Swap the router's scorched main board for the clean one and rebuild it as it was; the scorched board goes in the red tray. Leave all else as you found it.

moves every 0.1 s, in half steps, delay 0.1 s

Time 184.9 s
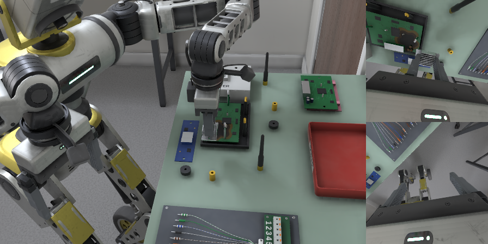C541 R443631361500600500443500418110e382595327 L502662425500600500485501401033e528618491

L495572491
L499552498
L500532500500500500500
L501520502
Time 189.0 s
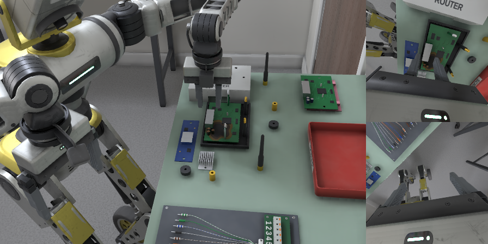C541 R443631361500600500443500418110e382595327 L504666453500600500599500485034e520619523

L500546500
L500534500
L500522500
L500514500
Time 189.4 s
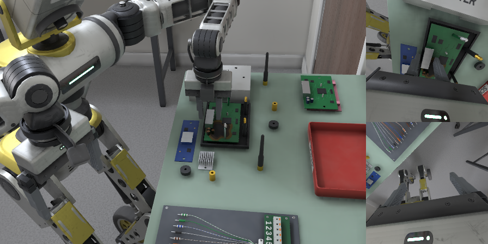C541 R443631361500600500443500418110e382595327 L504675453500600500599500485034e519622523

L500508500
hold
hold
L500498500500500500478
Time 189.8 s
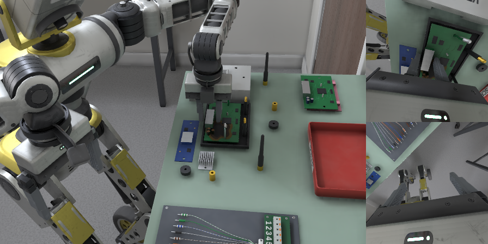C541 R443631361500600500443500418110e382595327 L504676453500600500599500485034e519623524

hold
L500500500
hold
L500496500
L500480500500500500490
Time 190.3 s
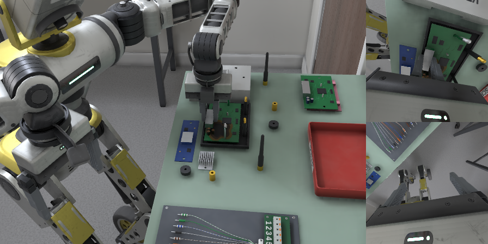C541 R443631361500600500443500418110e382595327 L504676453500600500599500485019e519623524

L500462500
L500450500
L500442500
L500440500
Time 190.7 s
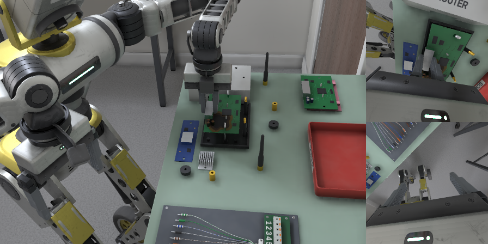C541 R443631361500600500443500418110e382595327 L504667453500600500599500485019e519620523

L505444496
L527452486
L553464474
L577488463
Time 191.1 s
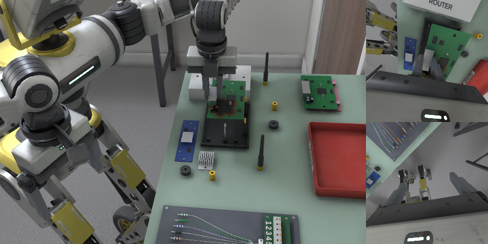C541 R443631361500600500443500418110e382595327 L510655450500600500599500485019e521616520

L592508457e515500466
L599518453e516500462
L599518453
L599518453
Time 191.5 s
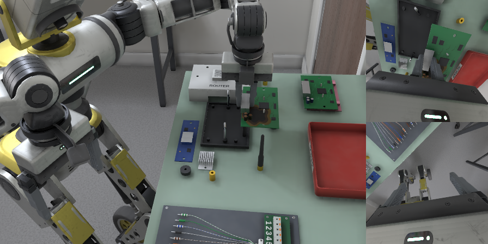C541 R443631361500600500443500418110e382595327 L528657441499600500599501485019e524616513

L599518453499498498500
L599518453
L601518454
L601518452
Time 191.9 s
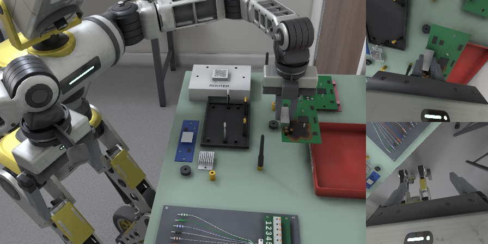C541 R443631361500600500443500418110e382595327 L550661431499600500599501486019e527617500

L597518453499500498500
L586522458
L570526467
L542526481
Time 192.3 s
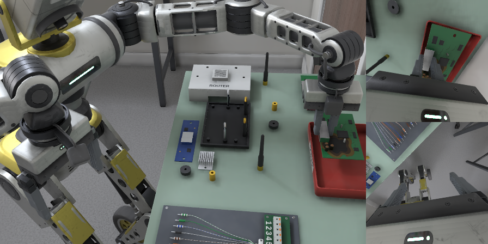C541 R443631361500600500443500418110e382595327 L569665421498600500599502486019e528618482

L517522493
hold
L500504500
hold
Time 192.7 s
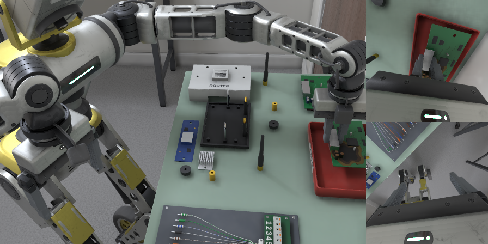C541 R443631361500600500443500418110e382595327 L573669420500600500599500486019e527620475

hold
hold
L502516499
L502534499
L500540500
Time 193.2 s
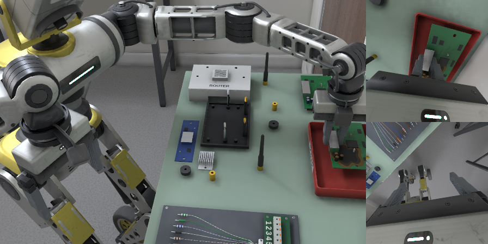C541 R443631361500600500443500418110e382595327 L573672420500600500599500486019e527621475

L500536500
L500526500
L500516500
L500508500
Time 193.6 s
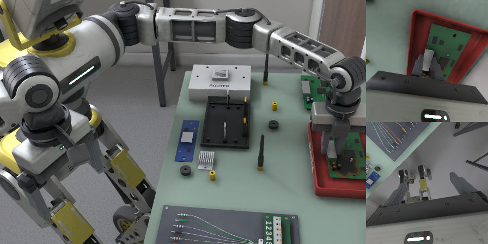C541 R443631361500600500443500418110e382595327 L573679420500600500599500486019e527624476

L500504500
hold
hold
L500502500500500500515
hold
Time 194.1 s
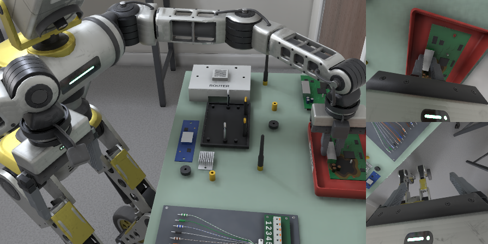C541 R443631361500600500443500418110e382595327 L573679420500600500599500486020e527625476

hold
hold
L500488500
L500466500
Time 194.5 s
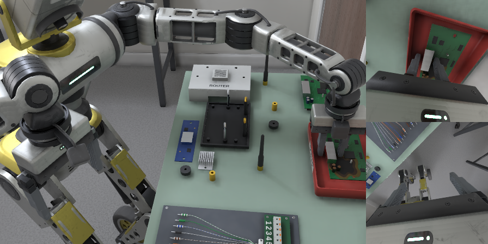C541 R443631361500600500443500418110e382595327 L573679420500600500599500486034e527624476

L500442506
L498424523
L499434552
L500470585
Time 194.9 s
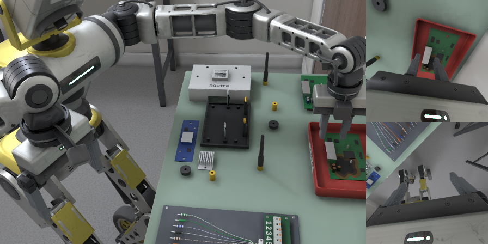C541 R443631361500600500443500418110e382595327 L573664425500600500599500486034e528618482

L499498604
L499506611
L496508609
L496508609
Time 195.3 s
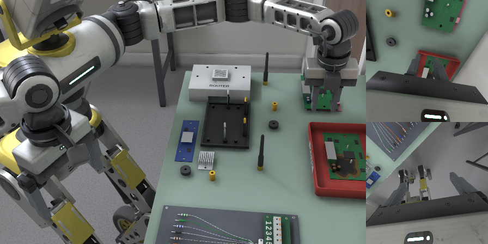C541 R443631361500600500443500418110e382595327 L573665449500600500599500486034e527619504

L498508609
L500506608501502502500
L499508596
L498510573
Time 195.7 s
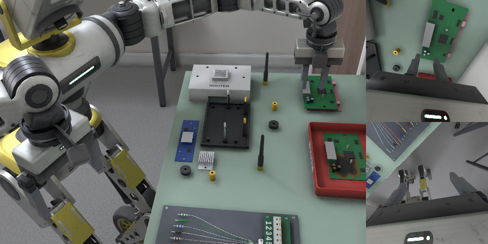C541 R443631361500600500443500418110e382595327 L572666470500600500599500485034e522621518

L499514548
L501516525
L501514510
L501508502
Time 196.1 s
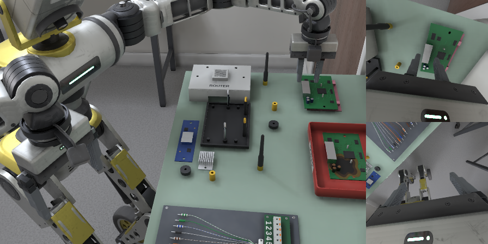C541 R443631361500600500443500418110e382595327 L572669479499600500599501485034e518622526

L500504500
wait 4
L500500500
hold
hold
L500512500e499496504
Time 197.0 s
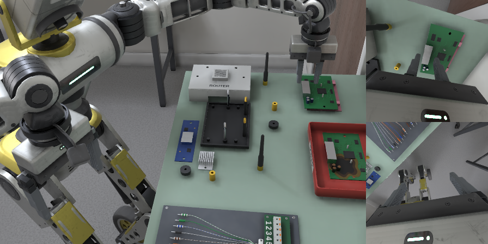C541 R443631361500600500443500418110e382595327 L572670479499600500599501485034e518622526

L498524501
L498528501
L500526500
L500518500
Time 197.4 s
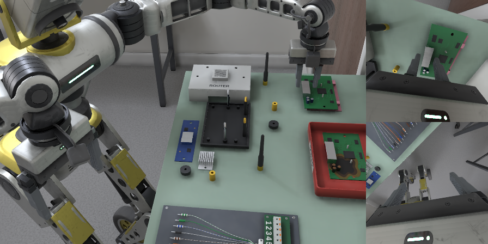C541 R443631361500600500443500418110e382595327 L572675479499600500599501485034e518622526

L500512500
hold
hold
hold
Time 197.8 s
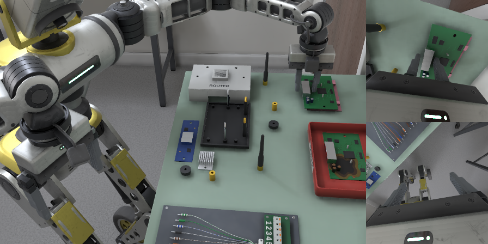C541 R443631361500600500443500418110e382595327 L572677479499600500599501485034e518623526

L500500500500500500478
hold
hold
hold
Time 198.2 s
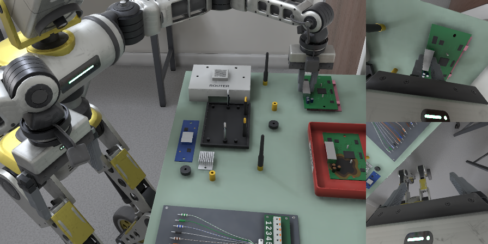C541 R443631361500600500443500418110e382595327 L572677479499600500599501485019e518623526

L498490499
L496470499
L479456492500500500490
L446456478
L420464469
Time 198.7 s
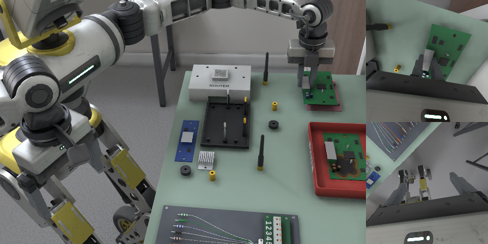C541 R443631361500600500443500418110e382595327 L568670478499600500599501485019e516621528

L408474464
L403480461
L403482461
L403482461
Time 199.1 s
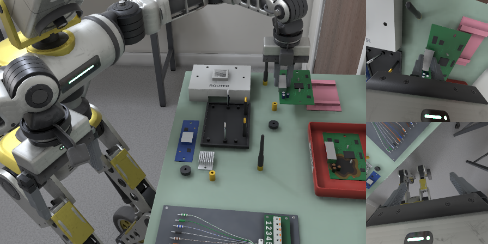C541 R443631361500600500443500418110e382595327 L548665470500600500599500485019e513620533

L401484462
L401484462
L401484460e510488485
L403482461500500500500e516484477
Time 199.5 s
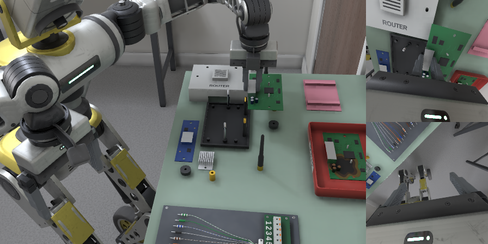C541 R443631361500600500443500418110e382595327 L529662463500600500599500485019e514620532

L406482463e522486467
L418490468e522488462
L436500475
L460508483
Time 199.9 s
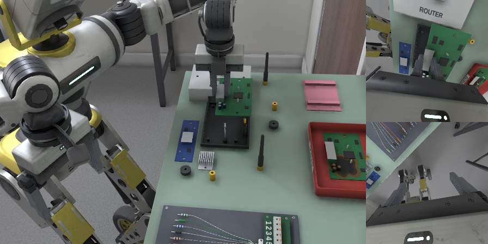C541 R443631361500600500443500418110e382595327 L508658455501600501599500485019e519616524

L481514491
L495514497
L500508500
L500504500
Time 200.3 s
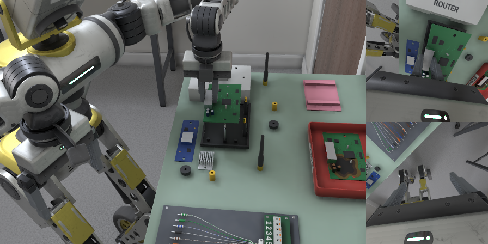C541 R443631361500600500443500418110e382595327 L504661453500600500599500485019e520617522

hold
hold
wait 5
L500502500
L500506500498500501500
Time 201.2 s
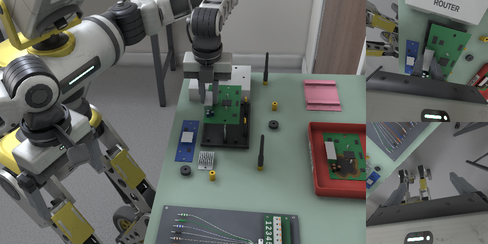C541 R443631361500600500443500418110e382595327 L504661453500600500599500485019e520617522

L500508500
L500510500
L500510500
L500510500
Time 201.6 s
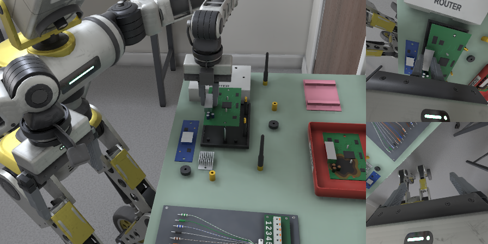C541 R443631361500600500443500418110e382595327 L504664453500600500599500485019e519618523

L500510500
L500510500
L500508500
L500506500
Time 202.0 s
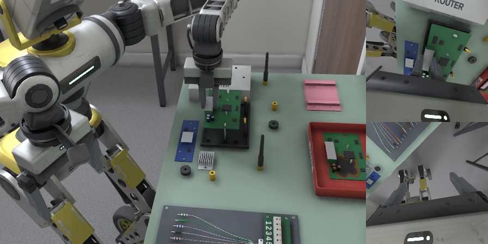C541 R443631361500600500443500418110e382595327 L504666453500600499599500485019e519619523

L498504501
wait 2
L499500498
hold
L501500498
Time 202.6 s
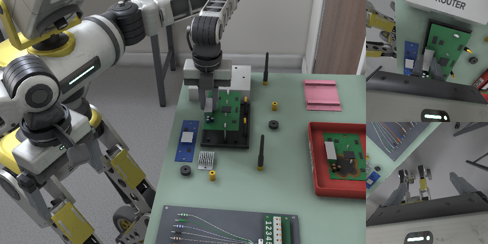C541 R443631361500600500443500418110e382595327 L504666453500600500599500485019e519619523

L502500499
L504500499
L502500501
hold
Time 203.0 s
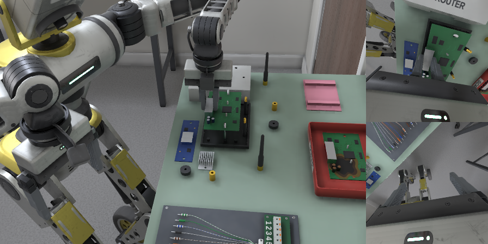C541 R443631361500600500443500418110e382595327 L504667453499600500599501485019e519619523

L501500504
hold
L498500501
hold
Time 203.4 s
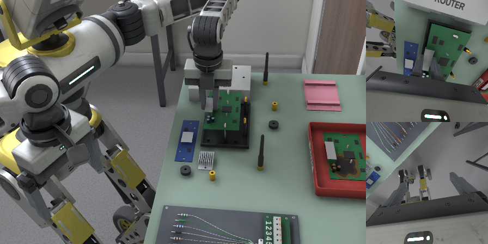C541 R443631361500600500443500418110e382595327 L504667453500600499599500485019e519619524

L498502501
L500502500
L501504498
L499506498
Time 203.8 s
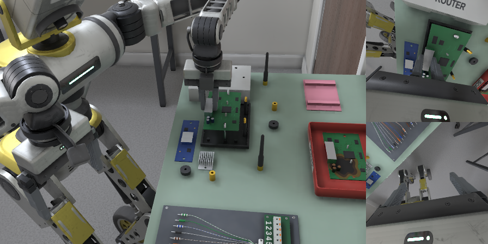C541 R443631361500600500443500418110e382595327 L504667453500600500599500485019e519620524

L500508500
L500510500
L500512500
L500510500
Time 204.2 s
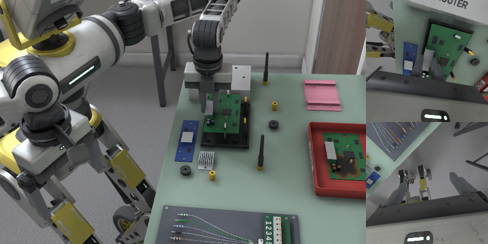C541 R443631361500600500443500418110e382595327 L504670453500600500599500485019e519621524

L500510500
L500510500
L500510500
L500510500
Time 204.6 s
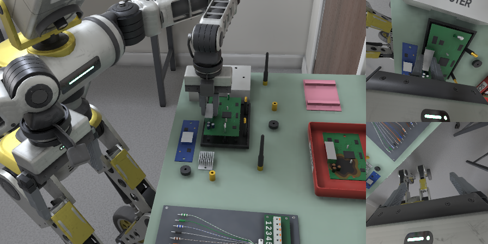C541 R443631361500600500443500418110e382595327 L504672453500600500599500485019e519621524

L500510500
L500510500
L500510500
L500510500
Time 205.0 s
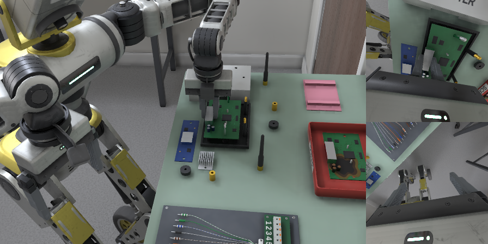C541 R443631361500600500443500418110e382595327 L504674453500600500599500485019e519622524

L500510500
L500510500
L500508500
hold
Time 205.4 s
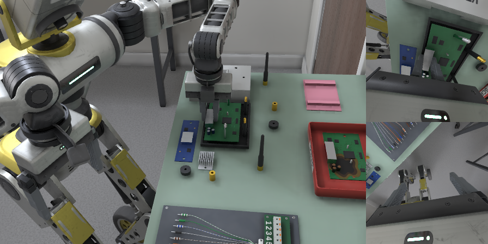C541 R443631361500600500443500418110e382595327 L504676453500600500599500485019e519623524

hold
L500502500500500500524
hold
hold
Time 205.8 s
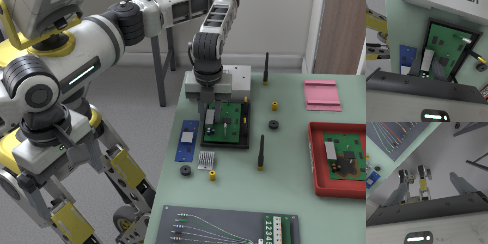C541 R443631361500600500443500418110e382595327 L504677453500600500599500485043e519623524

hold
L500488500
L500468500
L499448490500510500500
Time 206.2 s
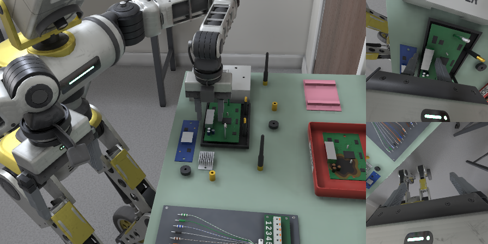C541 R443631361500600500443500418110e382595327 L504675453500600500599500485043e519623524

L496432472500528500500e517466466
L493442446500554500500
L491474419500580500500
L489498405500596500500
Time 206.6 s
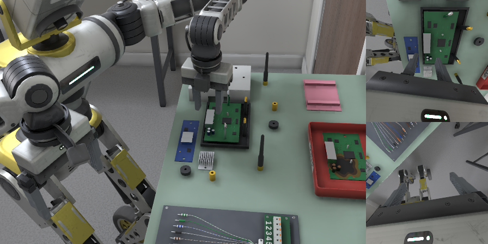C541 R443631361500600500443500418110e382595327 L503662444500600500590500456043e523617516

L488504401500600500500
L489512414499600498500
L491530434500598500500e507516431
L497544459498584501500e501520460
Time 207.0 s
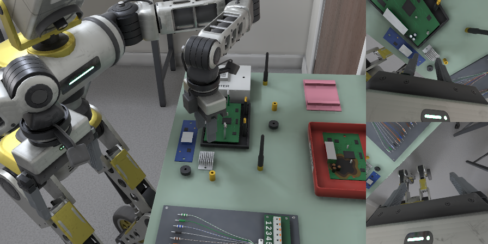C541 R443631361500600500443500418110e382595327 L500666423500600501526501403043e528619489

L499548482498564501500e502522487
L501540496500544500500
L500526500499528498500
L500514500498516499500
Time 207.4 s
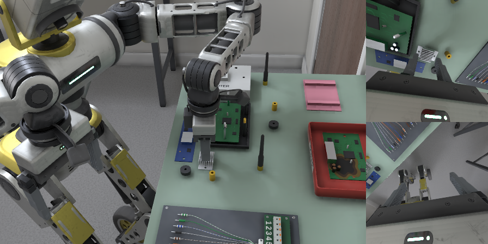C541 R443631361500600500443500418110e382595327 L500674421500600500489501401043e528623487

L500508500498508501500
L500504500501504502500
hold
hold
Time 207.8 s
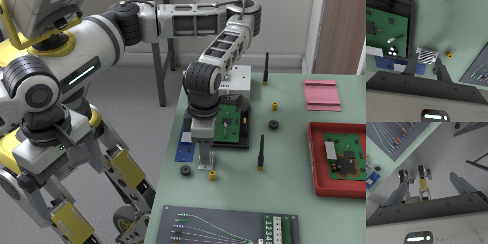C541 R443631361500600500443500418110e382595327 L500675421500600500485500401043e528624487

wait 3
L501510502499500498503
L501518502
L501518502
L500512500
